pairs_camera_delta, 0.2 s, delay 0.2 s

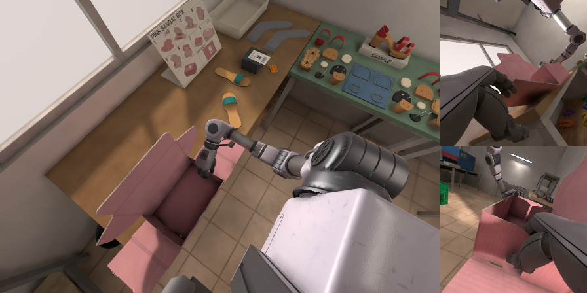R -45 132 731, 9 71 70, -55 62 -56, 0, tips 15 41 123, 21 52 125, 5 53 125, -11 53 122, -29 50 110. L -286 572 572, 8 -59 80, -5 80 59, 65, tips 15 -7 124, 24 -87 126, 5 -87 125, -14 -87 122, -36 -87 110. Base. Camera 1591, 0 -36 -93

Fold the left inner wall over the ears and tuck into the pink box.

R: position x=+2 y=+4 z=+4 rotation rx=-0.6 ry=+0.3 rz=+0.2 grip=+1 thumb thumb_x=+3 thumb_y=+27 thumb_z=-13 index index_x=-2 index_y=-20 index_z=-11 middle middle_x=+0 middle_y=-14 middle_z=-9 ring ring_x=+0 ring_y=-6 ring_z=-3 little little_x=+0 little_y=+1 little_z=+0 | L: position x=+37 y=-71 z=+16 rotation rx=+1.5 ry=+0.8 rz=+0.8 grip=+1 thumb thumb_x=+0 thumb_y=+0 thumb_z=+0 index index_x=+0 index_y=+0 index_z=+0 middle middle_x=+0 middle_y=+0 middle_z=+0 ring ring_x=+0 ring_y=+0 ring_z=+0 little little_x=+0 little_y=+0 little_z=+0
